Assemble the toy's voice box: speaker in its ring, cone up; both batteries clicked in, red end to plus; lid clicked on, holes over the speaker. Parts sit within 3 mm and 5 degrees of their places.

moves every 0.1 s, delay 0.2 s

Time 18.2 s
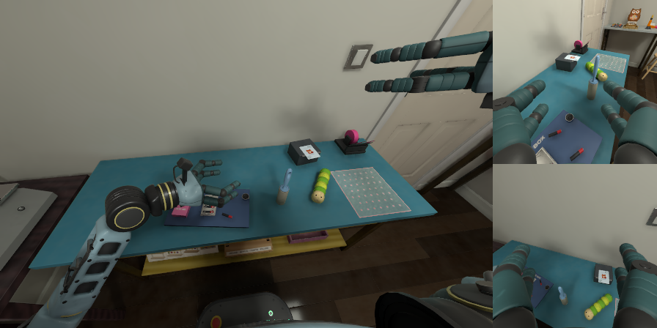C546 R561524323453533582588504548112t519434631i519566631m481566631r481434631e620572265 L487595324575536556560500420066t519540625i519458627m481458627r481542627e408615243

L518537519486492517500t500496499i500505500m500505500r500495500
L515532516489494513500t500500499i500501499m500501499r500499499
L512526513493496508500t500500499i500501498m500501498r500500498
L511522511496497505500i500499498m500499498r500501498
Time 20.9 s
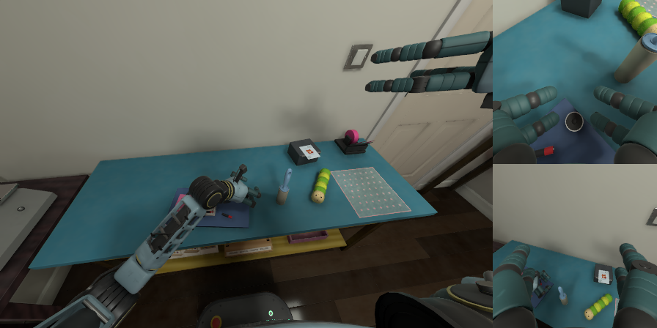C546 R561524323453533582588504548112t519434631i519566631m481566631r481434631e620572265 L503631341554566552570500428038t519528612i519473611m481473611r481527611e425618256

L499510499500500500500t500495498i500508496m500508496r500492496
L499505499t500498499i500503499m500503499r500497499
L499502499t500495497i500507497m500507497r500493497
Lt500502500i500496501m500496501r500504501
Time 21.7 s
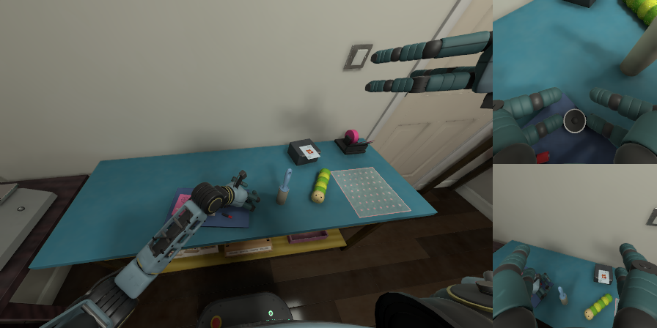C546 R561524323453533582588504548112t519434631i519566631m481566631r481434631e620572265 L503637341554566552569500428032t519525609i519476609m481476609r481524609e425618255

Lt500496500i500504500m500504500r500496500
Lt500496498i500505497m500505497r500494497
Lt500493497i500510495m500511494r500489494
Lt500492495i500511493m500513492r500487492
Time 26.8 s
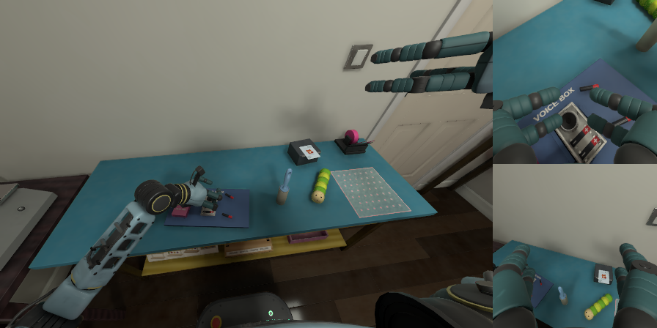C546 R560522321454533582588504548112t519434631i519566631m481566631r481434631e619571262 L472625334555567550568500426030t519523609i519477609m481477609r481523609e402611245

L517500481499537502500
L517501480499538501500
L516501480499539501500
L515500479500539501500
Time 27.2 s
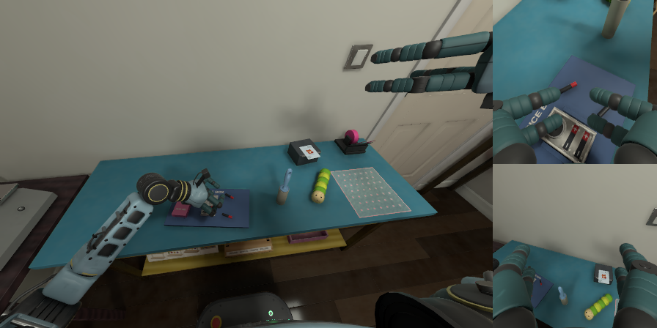C546 R561522321454533582588504548112t519434631i519566631m481566631r481434631e619571262 L478625327567569526536500407030t519523609i519477609m481477609r481523609e401607251

L515500479500539502500
L515500479500539502500
L514501479500535502500
L514501481500531501500
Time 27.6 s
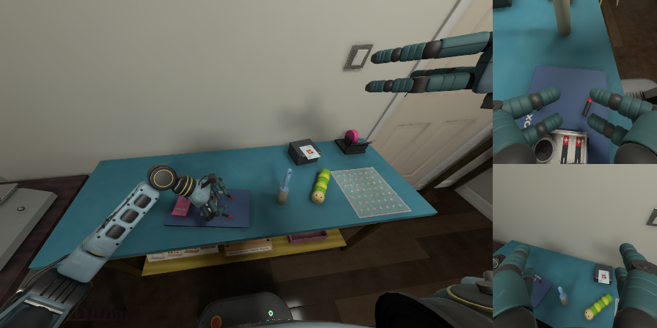C546 R561522320454533582588504548112t519434631i519566631m481566631r481434631e619571262 L483626320571571496494500400030t519523609i519477609m481477609r481523609e404605259

L511501484500523501500
L508500488500516501500
hold
hold
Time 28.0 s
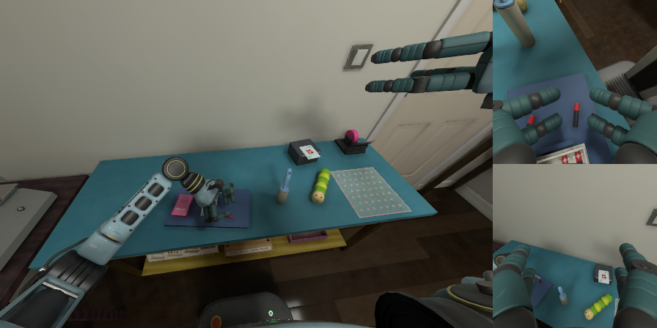C546 R561522320454533582588504548112t519434631i519566631m481566631r481434631e619571262 L487626314566571476466500406030t519523609i519477609m481477609r481523609e409604266

hold
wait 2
L500503499t500495500i500505499m500505500r500495500
L500508499
L500516499t500495500i500505500m500505500
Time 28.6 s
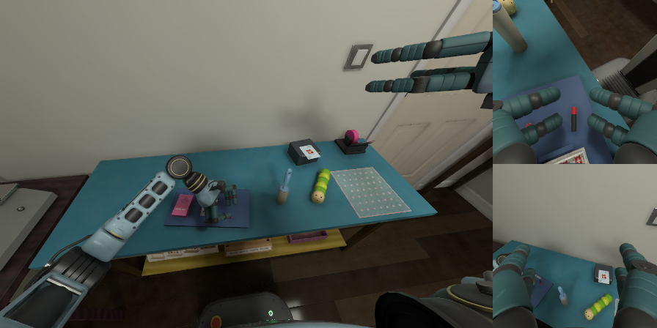C546 R561522320454533582588504548112t519434631i519566631m481566631r481434631e619571262 L487626314565572474463500407030t519523609i519477609m481477609r481523609e409603266

L500522499t500499499i500502499m500502499
L500522500t500496498i500507497m500507497r500494497
L500517499t500498499i500502499m500502499r500498499
L500511499t500496498i500506497m500506497r500494497
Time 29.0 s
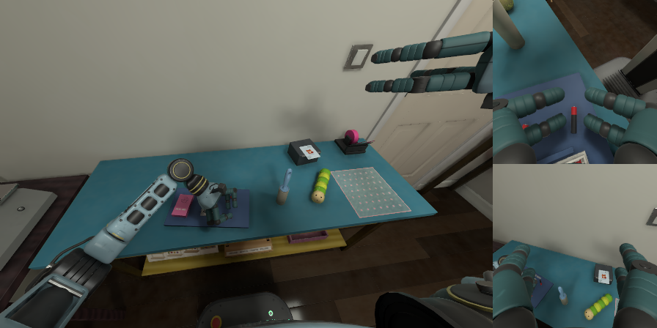C546 R561522320454533582588504548112t519434631i519566631m481566631r481434631e619571262 L488631314565572474463500407020t519518609i519482609m481482608r481518608e410605265

Lt500500502i500499502m500498502r500501502
L500502499501500499500t500501502
hold
hold
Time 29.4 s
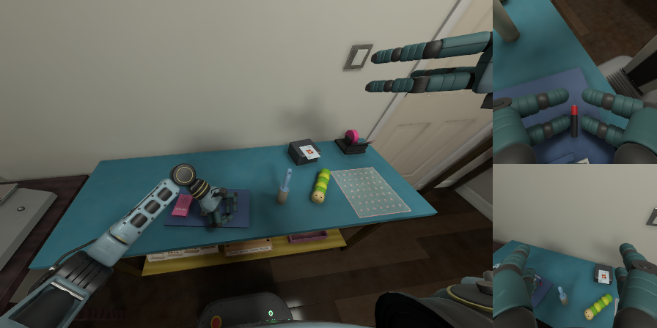C546 R561522320454533582588504548112t519434631i519566631m481566631r481434631e619571262 L488635314565572474463500407013t519515608i519486607m481486607r481514607e410605264

L499499499500500500500
Lt500495500i500505500m500505500r500495500
hold
Lt500495500i500505500m500505500r500495500
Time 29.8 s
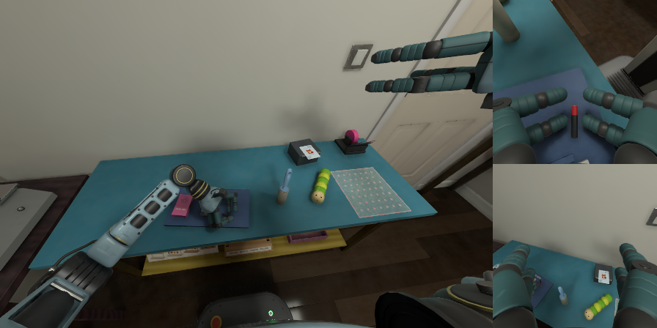C546 R561522320454533582588504548112t519434631i519566631m481566631r481434631e619571262 L488635314565571474463500407014t519515609i519485609m481484609r481516609e410605264

Lt500495500i500505500m500505500r500495500
Lt500495500i500505500m500505500r500495500
Lt500495500i500505500m500505500r500495500
Lt500496500i500505500m500505500r500495500
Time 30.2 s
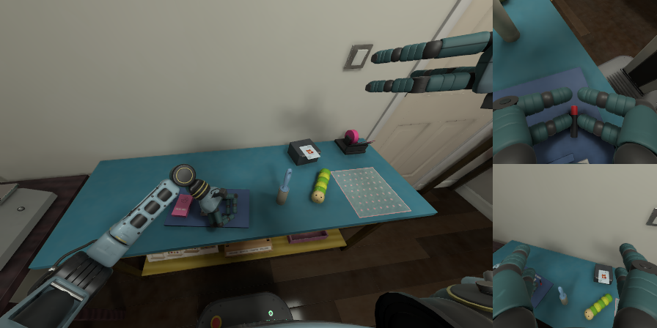C546 R561522320454533582588504548112t519434631i519566631m481566631r481434631e619571262 L488635314565571474463500407001t519509609i519491609m481491609r481509609e410605264

L499494500t500499499i500502499m500502499r500499499
L498489500t500499498i500501498m500502498r500498498
L496483501
L493480502i500501498
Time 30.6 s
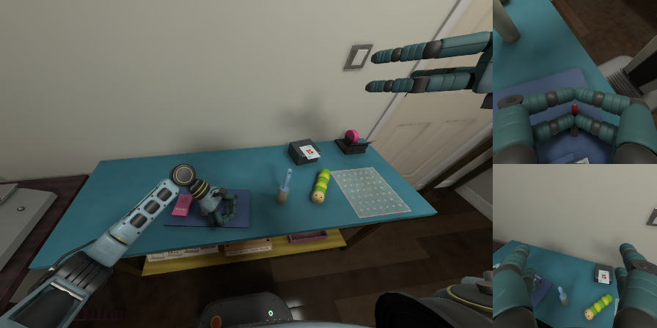C546 R561522320454533582588504548112t519434631i519566631m481566631r481434631e619571262 L488634314565571474463500407000t519507609i519493609m481492610r481508610e410605265

L490483504501497500500
L486487507502493499500
L480492511504487499500
L473497515505482499500
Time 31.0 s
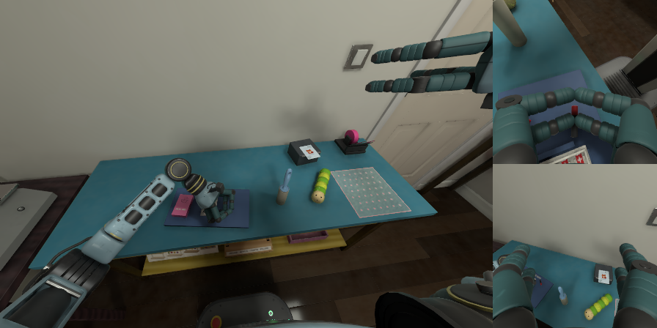C546 R561522320454533582588504548112t519434631i519566631m481566631r481434631e619571262 L485628315566572477466501406000t519506608i519493608m481492609r481508609e408604265

L469499517506479499500
L468500517506479499500
L473500514505483499500
L480500510503488499500
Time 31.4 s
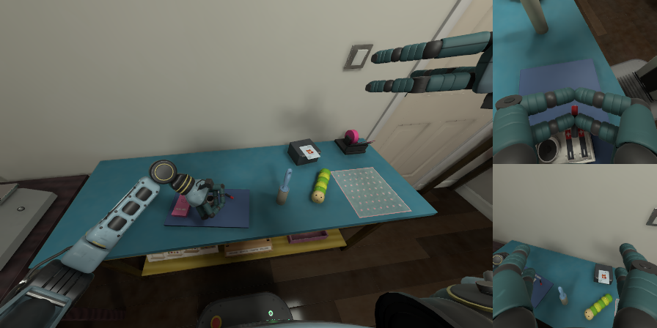C546 R560522320454533582588504548112t519434631i519566631m481566631r481434631e619571262 L476628321569572495486507401000t519506608i519493608m481492609r481508609e402604258

L488500506
L494500503501497500500
hold
L499500499
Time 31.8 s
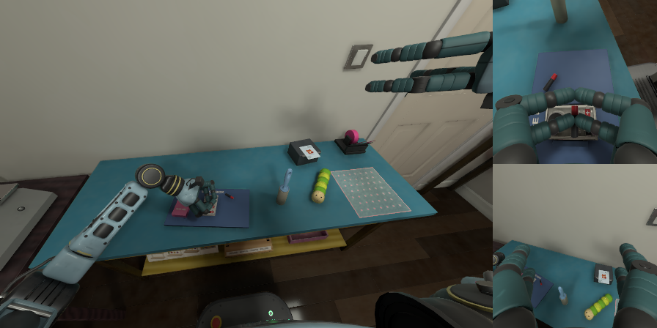C546 R561522320454533582588504548112t519434631i519566631m481566631r481434631e619571262 L472628324570571504496509401000t519506608i519493608m481492609r481508609e399603255

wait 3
L500503499
L500507499
L500510499
L500511499
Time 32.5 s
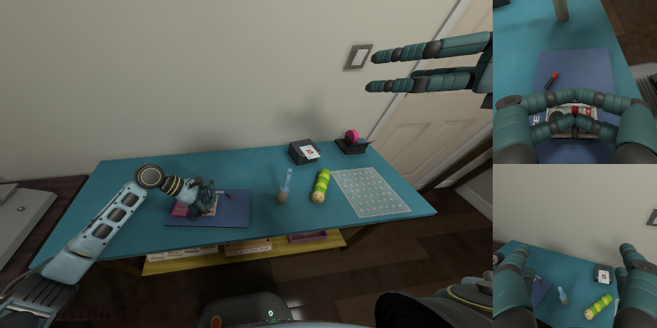C546 R561522320454533582588504548112t519434631i519566631m481566631r481434631e619571262 L472628324570571504496510401000t519506608i519493608m481492609r481508609e399604255

L500511499
L500509499
L499506499
hold
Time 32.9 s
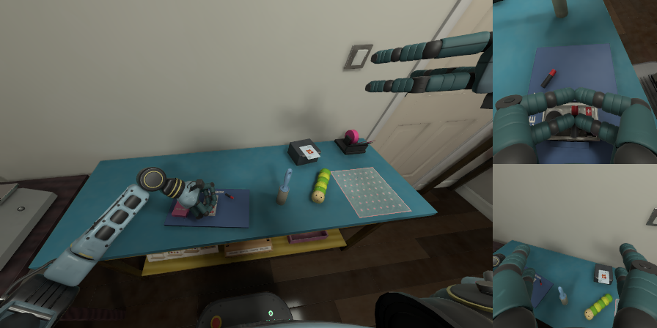C546 R561522320454533582588504548112t519434631i519566631m481566631r481434631e619571262 L472632324570571504496509401000t519506608i519493608m481492609r481508609e399605254

L499502499
hold
hold
hold
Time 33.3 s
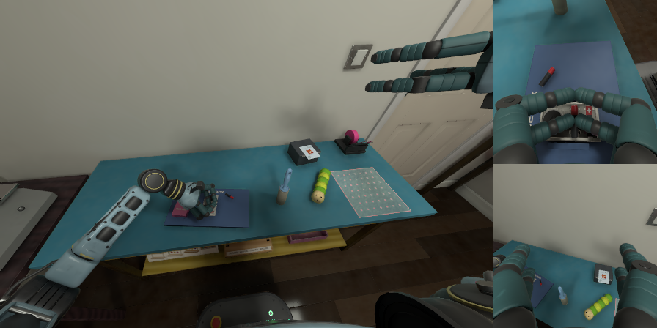C546 R561522320454533582588504548112t519434631i519566631m481566631r481434631e619571262 L472633324570571504496510401000t519506608i519493608m481492609r481508609e399605254

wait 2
L499496499
L499492499t500500499m500501499r500499499
L499491499t500502500i500499500m500499499r500501499
Lt500504501i500497501m500498500r500503500
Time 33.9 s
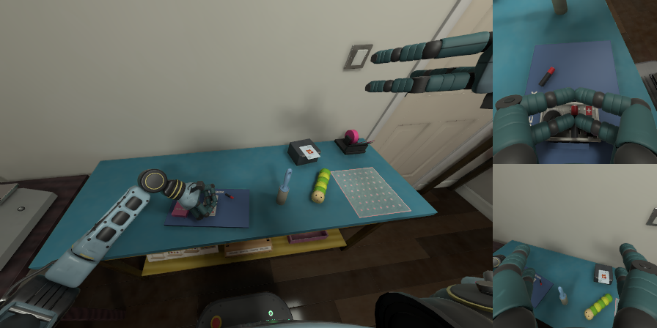C546 R560522321454533582588504548112t519434631i519566631m481566631r481434631e619571262 L471632324570571504496509401000t519506608i519493608m481492609r481508609e399604254

Lt500504501i500496501m500497500
hold
hold
hold
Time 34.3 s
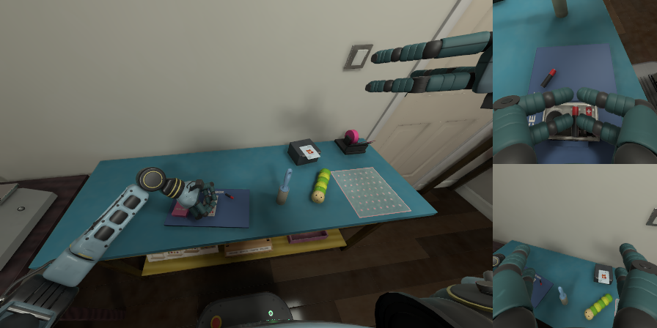C546 R561522320454533582588504548112t519434631i519566631m481566631r481434631e619571262 L471631324570571504496510401005t519511609i519489609m481489609r481510609e399604254

Lt500495500i500505500m500505500r500495500
hold
Lt500495500i500505500m500505500r500495500
Lt500499499i500502499m500502499r500498499
Lt500498498i500503498m500503498r500497498
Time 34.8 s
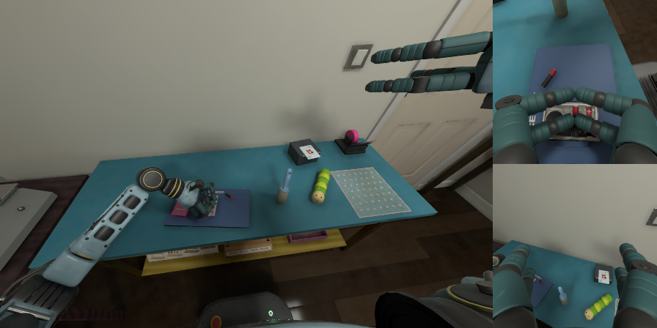C546 R561522320454533582588504548112t519434631i519566631m481566631r481434631e619571262 L471631324570571504496510401000t519507609i519493610m481493609r481506609e399604254

L500501499
L500504499i500503498
L499508499t500498499
L499511499
L499512499
L499511499
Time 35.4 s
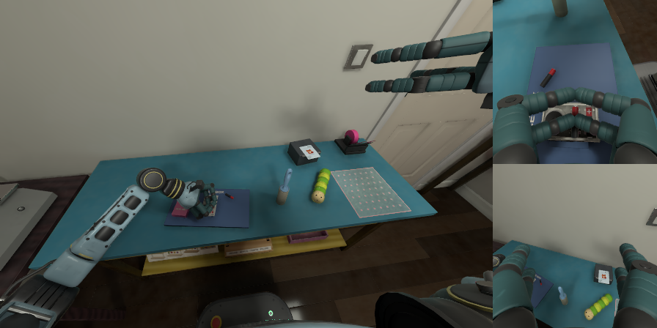C546 R561522320454533582588504548112t519434631i519566631m481566631r481434631e619571262 L472632324570571504496510401000t519506609i519494609m481493609r481506609e399605254

hold
L499509500t500499499r500498500
L499505500i500502498
L498501500
